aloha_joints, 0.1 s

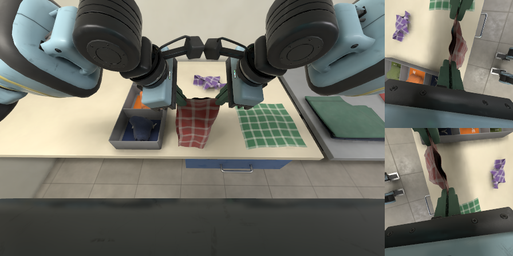R joints 114 37 -74 124 81 -86 -6, 445 -75 1093, 36 28 -89, 93 0 37, 2. L joints 111 30 -70 123 78 -87 -3, 437 28 1098, 35 -34 -87, -93 0 -37, 2. Torso joints 446. Base. Head 0 54. Camera 164 0 1350, 59 0 -81, 0 -100 0
[1.935, 0.524, -1.226, 2.138, 1.358, -1.515, -0.049, 0.02, 1.996, 0.646, -1.291, 2.161, 1.416, -1.496, -0.110, 0.02, 0.446, 0.000, 0.000, 0.000, 0.001, 0.940]

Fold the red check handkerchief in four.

[1.935, 0.523, -1.225, 2.138, 1.358, -1.515, -0.049, 0.00, 1.996, 0.646, -1.291, 2.161, 1.417, -1.496, -0.111, 0.00, 0.446, 0.000, 0.000, 0.000, 0.001, 0.940]
